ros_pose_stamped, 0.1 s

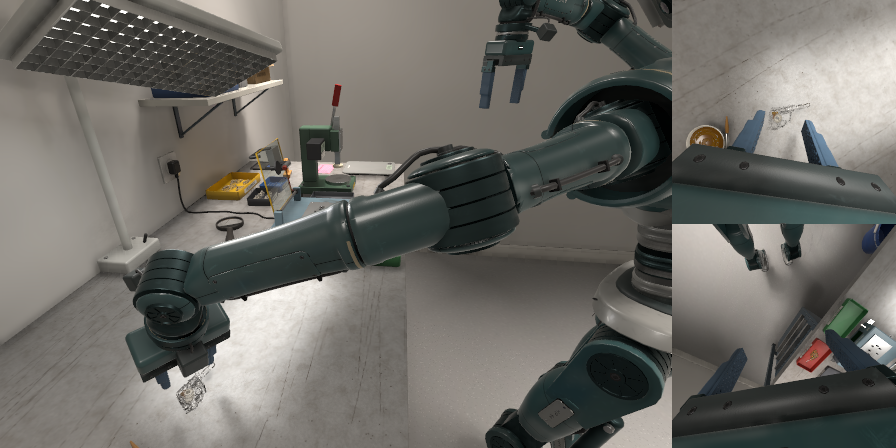R 352 13 365, 0 0 -100, 0 100 0, 110. L 313 778 69, 40 2 -92, 8 -100 1, 52. Camera -116 803 476, 74 -51 -44, -58 -81 -3
right_pose: {position: {x: 0.3520, y: 0.0126, z: 0.3652}, orientation: {x: 0.000, y: -1.000, z: -0.001, w: 0.000}}
right_gripper: {position: 0.1100}
left_pose: {position: {x: 0.3129, y: 0.7784, z: 0.0692}, orientation: {x: -0.978, y: -0.040, z: -0.204, w: 0.004}}
left_gripper: {position: 0.0524}

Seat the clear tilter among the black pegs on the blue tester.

right_pose: {position: {x: 0.3520, y: 0.0127, z: 0.3651}, orientation: {x: 0.000, y: -1.000, z: -0.001, w: 0.000}}
left_pose: {position: {x: 0.3128, y: 0.7811, z: 0.0592}, orientation: {x: -0.978, y: -0.053, z: -0.204, w: 0.006}}
